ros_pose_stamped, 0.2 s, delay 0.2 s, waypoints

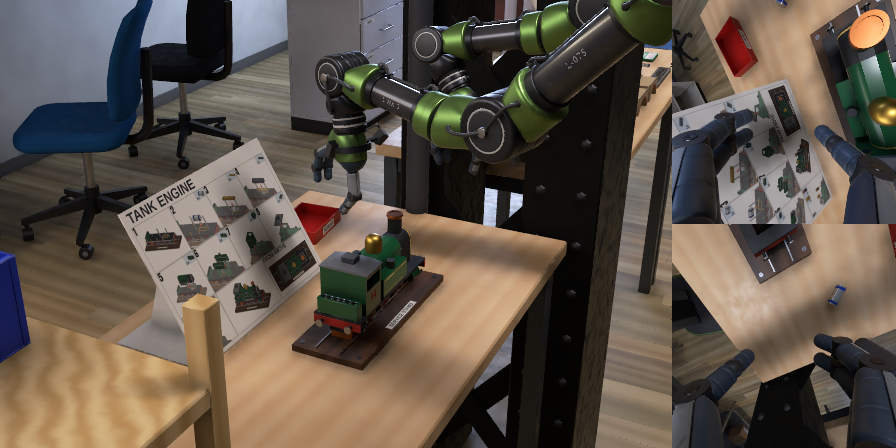R 659 -60 1070, -1 0 -100, 100 -7 -1, 65, tips 0 -42 146, 12 40 147, -12 40 147. L 723 221 1073, 44 -10 -89, -87 20 -45, 68, tips 0 43 146, 12 -42 147, -12 -42 147. Base. Camera -459 1320 1756, 66 -62 -42, -69 -73 -2
right_pose: {position: {x: 0.6589, y: -0.0599, z: 1.0696}, orientation: {x: -0.730, y: -0.683, z: 0.003, w: 0.001}}
right_gripper: {position: 0.0650}
right_thumb: {thumb_x: 0.0000, thumb_y: -0.0417, thumb_z: 0.1455}
right_index: {index_x: 0.0115, index_y: 0.0404, index_z: 0.1466}
right_middle: {middle_x: -0.0115, middle_y: 0.0404, middle_z: 0.1466}
left_pose: {position: {x: 0.7227, y: 0.2214, z: 1.0732}, orientation: {x: -0.608, y: 0.759, z: -0.181, w: 0.147}}
left_gripper: {position: 0.0677}
left_thumb: {thumb_x: 0.0000, thumb_y: 0.0429, thumb_z: 0.1459}
left_index: {index_x: 0.0115, index_y: -0.0418, index_z: 0.1469}
left_middle: {middle_x: -0.0115, middle_y: -0.0418, middle_z: 0.1469}
base: {forward: 0.0000, left: 0.0000, turn_left: 0.000}

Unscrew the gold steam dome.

right_pose: {position: {x: 0.6590, y: -0.0600, z: 1.0691}, orientation: {x: -0.728, y: -0.685, z: 0.003, w: 0.001}}
right_gripper: {position: 0.0442}
right_thumb: {thumb_x: 0.0000, thumb_y: -0.0323, thumb_z: 0.1455}
right_index: {index_x: 0.0115, index_y: 0.0315, index_z: 0.1466}
right_middle: {middle_x: -0.0115, middle_y: 0.0315, middle_z: 0.1466}
left_pose: {position: {x: 0.7224, y: 0.2218, z: 1.0736}, orientation: {x: -0.608, y: 0.759, z: -0.181, w: 0.147}}
left_gripper: {position: 0.0360}
left_thumb: {thumb_x: 0.0000, thumb_y: 0.0254, thumb_z: 0.1439}
left_index: {index_x: 0.0115, index_y: -0.0269, index_z: 0.1460}
left_middle: {middle_x: -0.0115, middle_y: -0.0269, middle_z: 0.1460}
